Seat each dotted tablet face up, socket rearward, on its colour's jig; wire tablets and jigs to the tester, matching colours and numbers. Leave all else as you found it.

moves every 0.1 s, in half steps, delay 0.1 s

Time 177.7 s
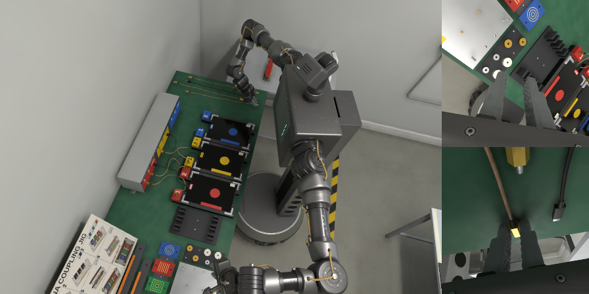C559 R574861551552585489520500598013e557754590 L509794295465588533477458588022e594734281

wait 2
R490476502
R473452503499498503500
R441432509495498504500
R414424512492496508500
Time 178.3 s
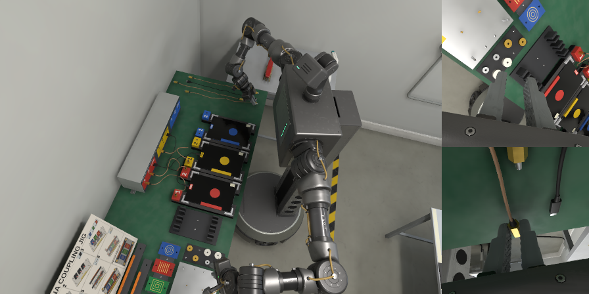C559 R572857552551585489519501598012e558751592 L509794295465588533477458588022e594734281

R395420510490494511500
R389422506487492515500
R385428498480490520500
R380432492476488526500
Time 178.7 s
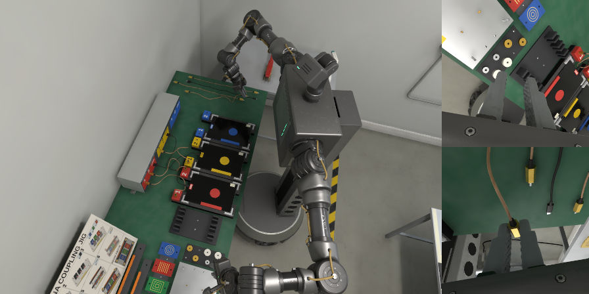C559 R552841553545588485515509598012e558742593 L509794295465588533477458588022e594734281

R376436481473484534500
R373442471472482541500e496470500
R372452458469478549500
R374462449471476552500
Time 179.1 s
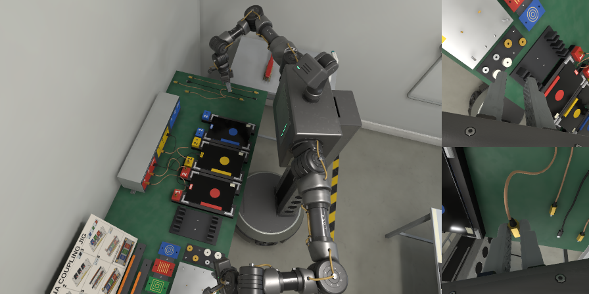C559 R527828550527592472501528596012e557736593 L509794295465588533477458588022e594734281

R380470437471476559500
R389480429475478562500
R401492419478478564500
R407500410482478567500
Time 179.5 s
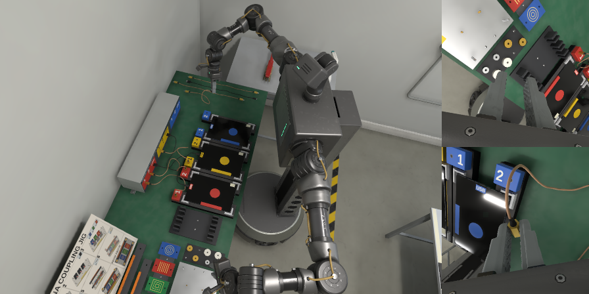C559 R503821538497590457471541587012e557735593 L509794295465588533477458588022e594734281

R420512400486480567500e488534492
R431520389488482567500e476544485
R447530381491486563500e468560477
R465540378494490560500e464578468
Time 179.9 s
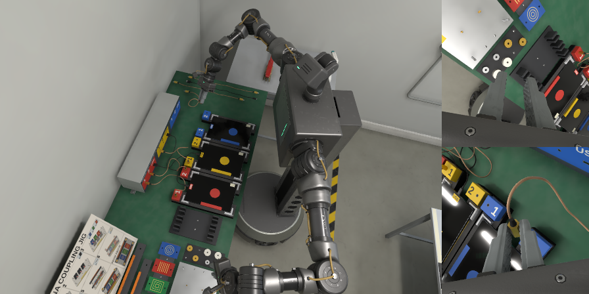C559 R486823518466576445442529576012e554742591 L509794295465588533477458588022e594735281

R485548378496492550500
R499552380498494540500
R511558381500498529500
R520558388500500520500
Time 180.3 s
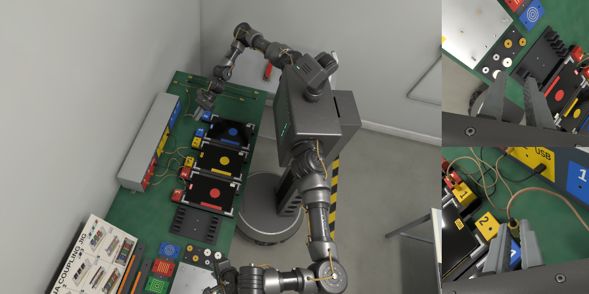C559 R481832493446559440430508571012e545758583 L509794295465588533477458588022e594734281

R520556417501500513500
R517550449501500506500e486554458
R510530478499500503500
hold
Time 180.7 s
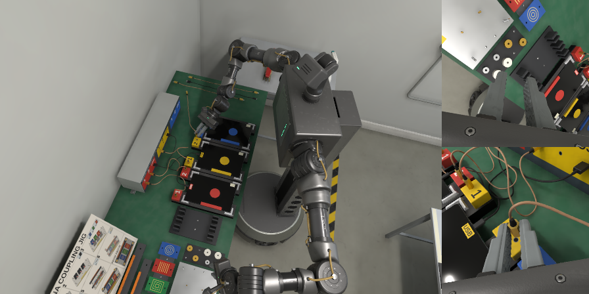C559 R484842476441554440429500570012e540774572 L509794295465588533477458588022e594735281

hold
hold
hold
hold
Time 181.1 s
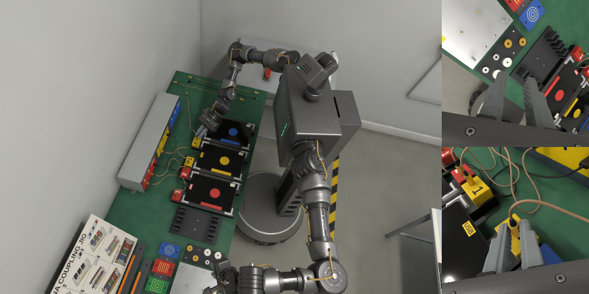C559 R485844475440553440429500570012e540775571 L509794295465588533477458588022e594735281

hold
R500506500
R498512501
R500514500
R500516500
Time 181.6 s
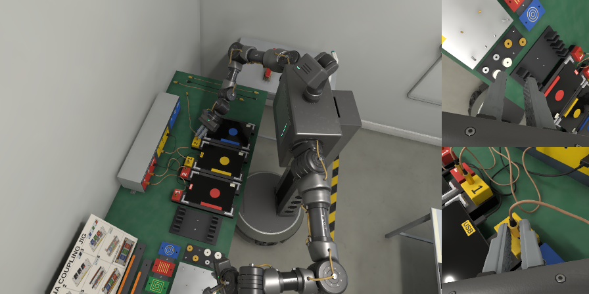C559 R485845475440553440429500570012e540776570 L509794295465588533477458588022e594735281

R500520500
R500528500
R502530499
R502532499
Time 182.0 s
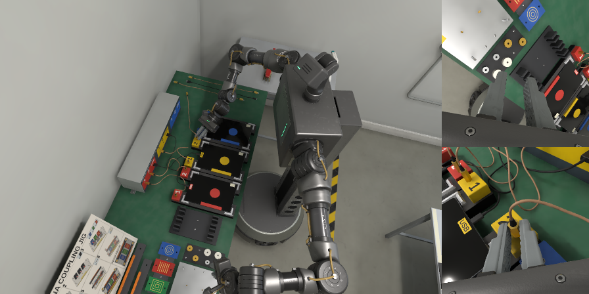C559 R485847475440552439429500570012e541778570 L509794295464588533477458588022e594734281

hold
hold
R503516501
R503506501
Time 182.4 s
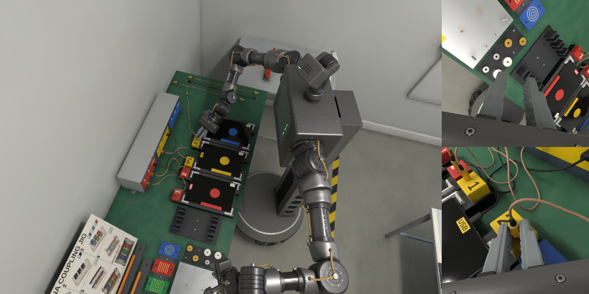C559 R484848475439550439429500571012e541779569 L510794295464587533477458588022e594734281

R503504501
hold
hold
hold
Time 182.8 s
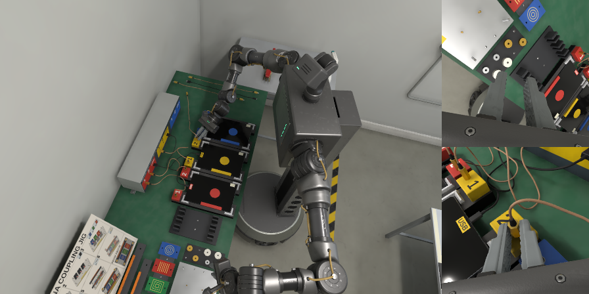C559 R484848475440552439429500570012e541778569 L509794295465588533477458588022e594735281

hold
R500500500500500500500
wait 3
R500500500500500500510
hold
hold
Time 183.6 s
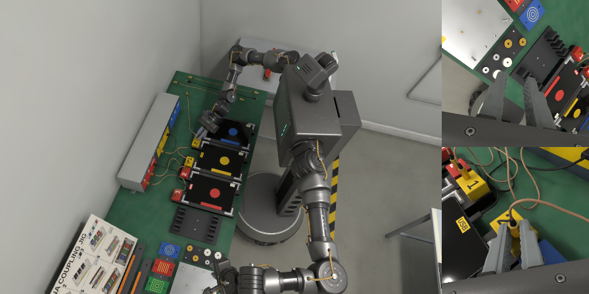C559 R484848475440552440429500571012e541778569 L509794295465588533477458588022e594735281

hold
R506496508501500497500
R521482523
R527468547500508489500
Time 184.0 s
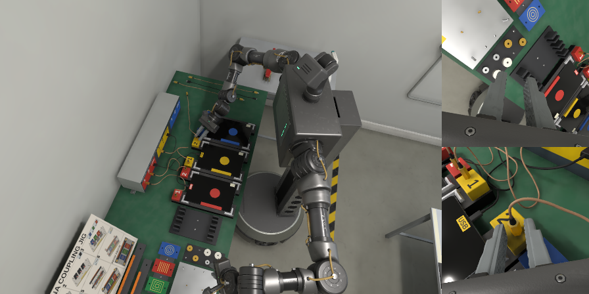C559 R485848476440553440429500571022e541778570 L509794295465588533477458588022e594735281

R517462573499524472500
R500464590497538460500
R485476594497548453500
R479490595497552453500e493432523
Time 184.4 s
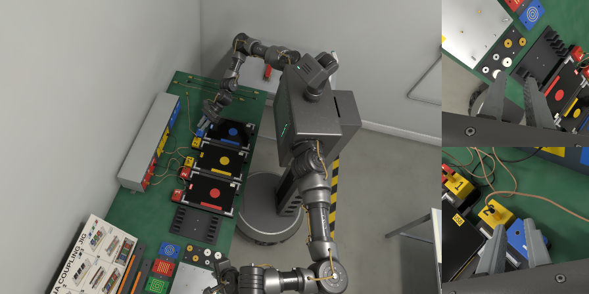C559 R488841491442564450445514582022e546768579 L509794295465588533477458588022e594735281

R472496595498556455500
R471500596498558457500
R472504595502560460500
R471506596503562463500
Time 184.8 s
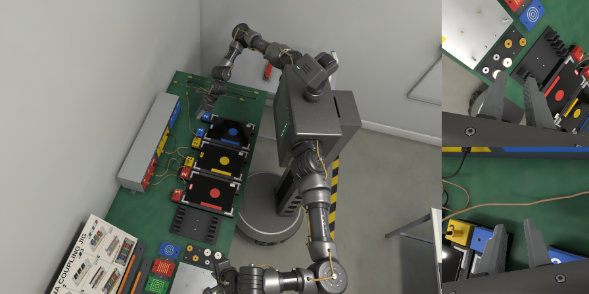C559 R483840510448580470486527595022e544756583 L509794295465588533477458588022e594734281

R471508596504564465500
R469508597504566470500
R470510594506566475500e460480474
R470512594510568478500e455486468
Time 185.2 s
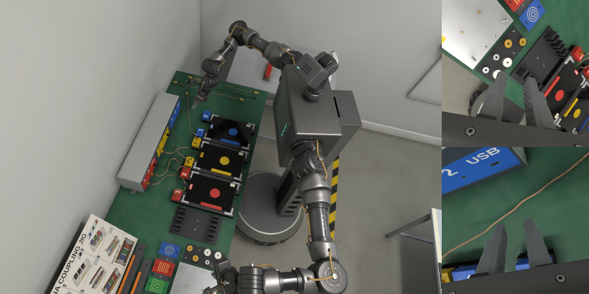C559 R477841530459591493535523591022e539751581 L509794295465588533477458588022e594734281

R471512592511568480500
R469514593512570484500
R471516592516570486500
R472520589519570489500
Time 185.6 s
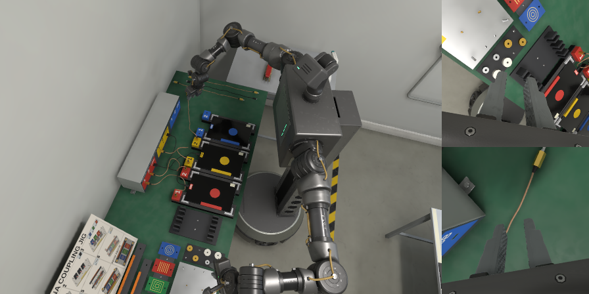C559 R471844548473595516575510566022e531749574 L509794295465588533477458588022e594735281

R474522584521568493500
R476526574521562497500
R481530561518552501500
R486528543513536501500
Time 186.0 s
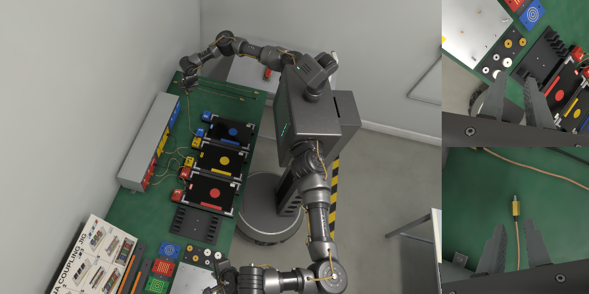C559 R465848565489592536596501527022e521753563 L509794295465588533477458588022e594735281

R493516523509518500500
hold
hold
hold
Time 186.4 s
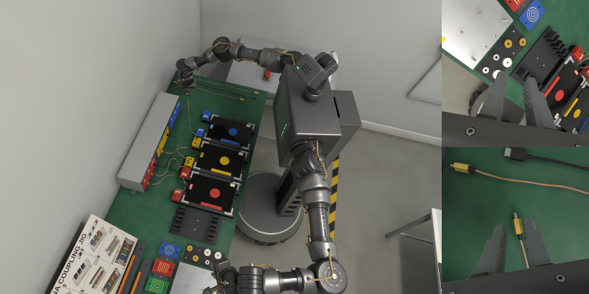C559 R464851569494590542599500515022e518757556 L509794295465588533477458588022e594735281

R501524497
R501544497
R501552497
R498542501
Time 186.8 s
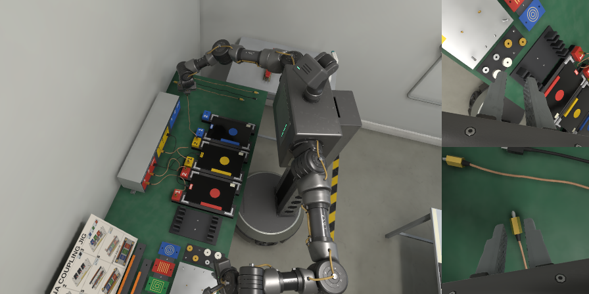C559 R464857568494590542599500515022e517760554 L509794295465588533477458588022e594735281

R499526498
hold
R500500500
R500500500500500500478
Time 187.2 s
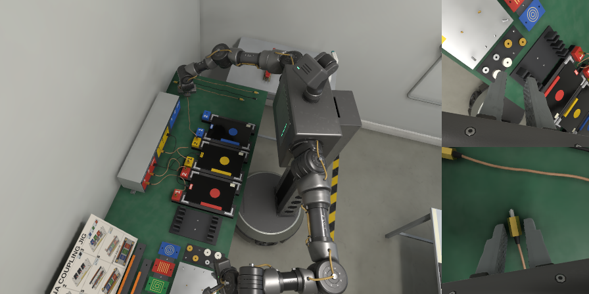C559 R464861568494590542599500515022e517764551 L509794295465588533477458588022e594735281

hold
R500500500
hold
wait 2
R499474498498500501500
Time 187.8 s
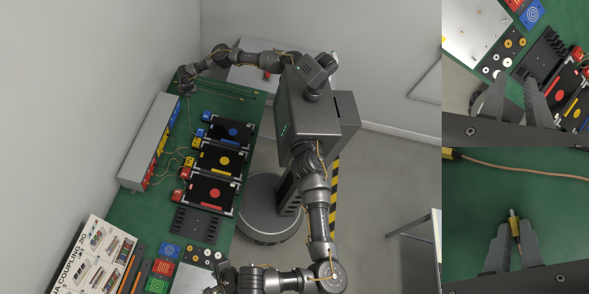C559 R464861568494590542599500515012e517764551 L509794295465588533477458588022e594735281

R499446494498498501500
R499412487498496501500
R498394477496492500500e504430538
R494380463494488501500e499410531
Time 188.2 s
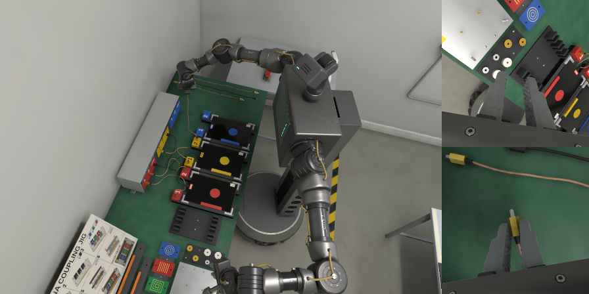C559 R464852567492591541599501517012e518758556 L509794295465588533477458588022e594735281

R495384450492484501500e493398518
R494392433489478500500e493390510
R492402418487474501500e493396499 Le502498499
R490414404486470504500e494412492
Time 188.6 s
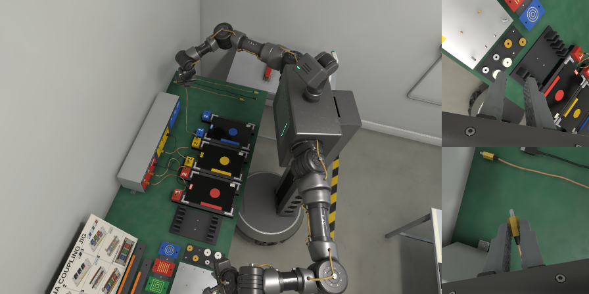C559 R463829557487593535596503528012e518738561 L509794295465588533477458588022e594734281

R489426391485466505500e493428485
R487442383485464507500e492450482
R487454377485462507500e488470477
R486472370484462509500e488482477
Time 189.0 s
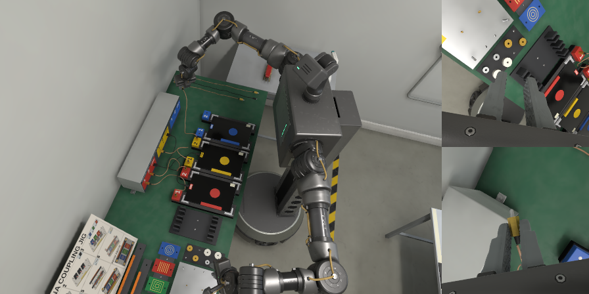C559 R461813536477595522587510548012e516723559 L509794295465588533477458588022e594734281

R483484369485460511500
R483496368487460515500
R481508368488460516500
R480524371488462516500
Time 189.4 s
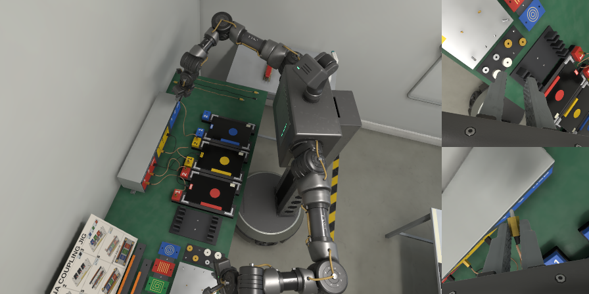C559 R458809509466594505569522569012e513721552 L509794295465588533477458588022e594735281

R480538376489462516500
R479554384490464517500
R479568393491466519500
R480586410493472518500
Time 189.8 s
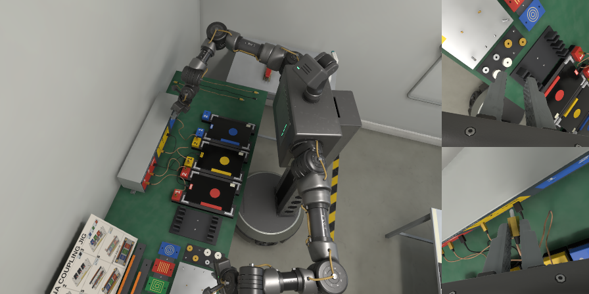C559 R454816484457589488546534582012e508730544 L509794295465588533477458588022e594734281

R481598428494476516500
R481608447494482511500
R480608465497488508500e501580462
R476586485499494507500e502562466
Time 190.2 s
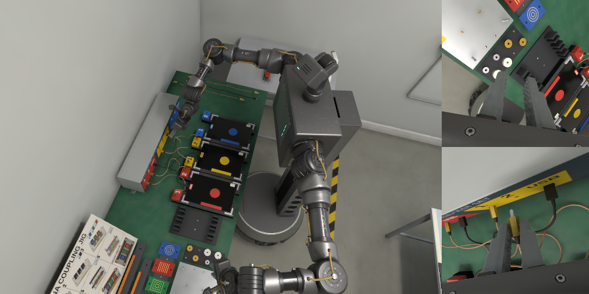C559 R450835467451584476527541587012e506747535 L509794295465588533477458588022e594735281

R472556497500496504500e502538475
R480526504
hold
hold
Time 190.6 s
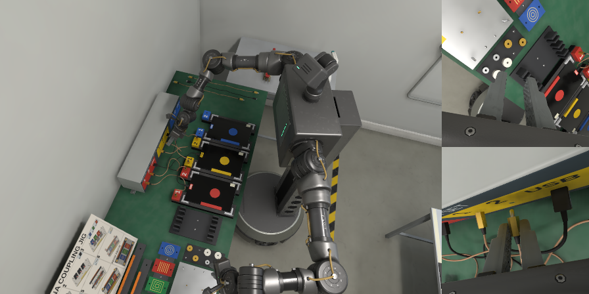C559 R445848465450582473523542588012e506755530 L509794295465588533477458588022e594734281

hold
hold
R495500502
R489500505
R486500504
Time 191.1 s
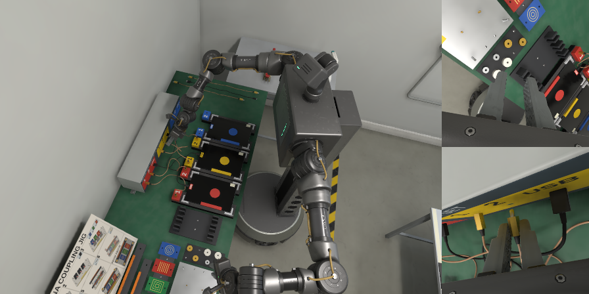C559 R445848465450582474523542588012e506756530 L509794295465588533477458588022e594734281

R485500505
R479500507
R471498509
R467500510
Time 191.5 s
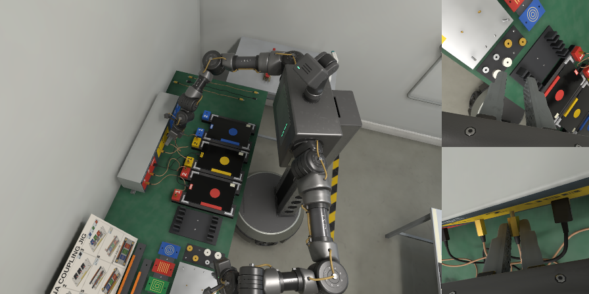C559 R443848466450583473523542588012e506756529 L509794295464588533477458588022e594734281

R465500511
R469500509
hold
R485500505501504506500
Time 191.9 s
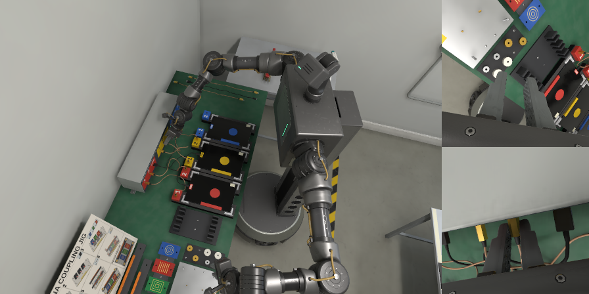C559 R441848466452583473523542588012e505756528 L510794295464587533477458588022e594734281

R493498503
R495498502
hold
R495498502
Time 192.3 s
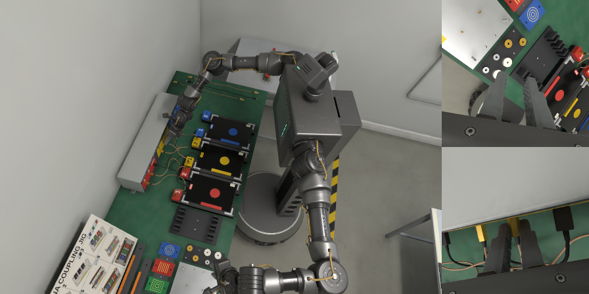C559 R441848466451583473523542588012e506756529 L509794295465588533477458588022e594734281

hold
hold
R500500500500500500500
hold
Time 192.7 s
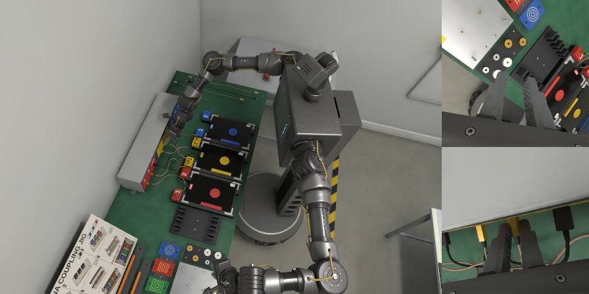C559 R441848466450583473523542588012e506756529 L509794295465588533477458588022e594734281

hold
hold
R500500500500500500510
hold
hold
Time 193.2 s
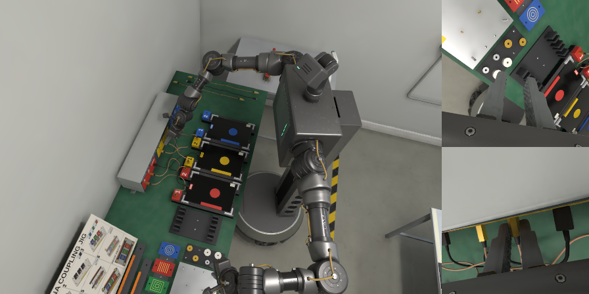C559 R441848466450583473523542588014e506756529 L509794295465588533477458588022e594734281

hold
R504492505
R516472511501502502500
R534454527501500497500
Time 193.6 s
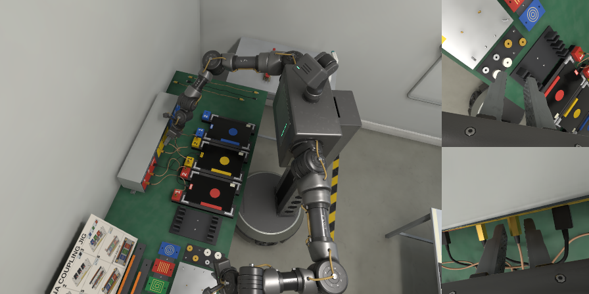C559 R442847467450583473523542588022e506756529 L509794295465588533477458588022e594734281

R563448548500498489500
R584454570502496479500
R598470581502496475500
R604484585502494471500e534456581
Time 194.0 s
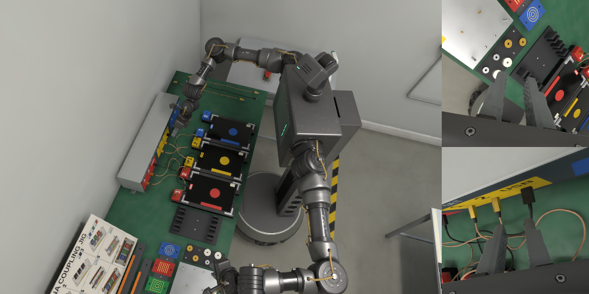C559 R455837477458587474525539589022e508747542 L509794295465588533477458588022e594734281

R606496586503494468500
R605500589503494468500
R605504589504494470500
R606508591502494471500
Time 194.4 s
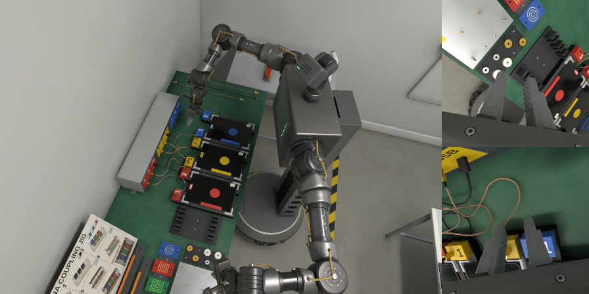C559 R476836495477594474529532590022e516740558 L509794295465588533477458588022e594734281

R606510591502494471500
R606510591504494470500e552488558
R603510588504494470500e548488549
R605512589504494470500e552486549
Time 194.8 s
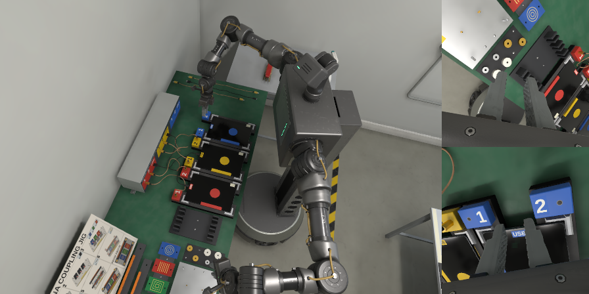C559 R497838513497597476531524592022e527738572 L509794295465588533477458588022e594734281

R605516589502494471500
R606516591504494470500
R601516589504496470500e552512538
R602518590504496470500e553518535
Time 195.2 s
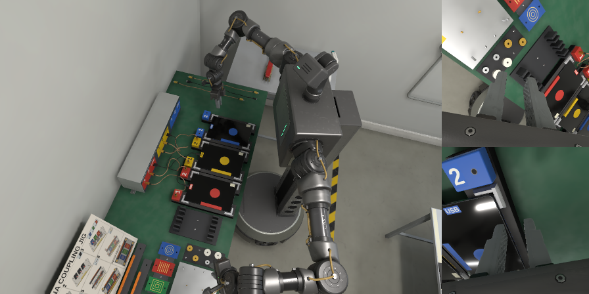C559 R518841531518596479531515594022e538737582 L509794295465588533477458588022e594734281

R603520588504494470500
R602522586504494470500e543520523
R600530587504494470500e536526517
R590532578505494472500
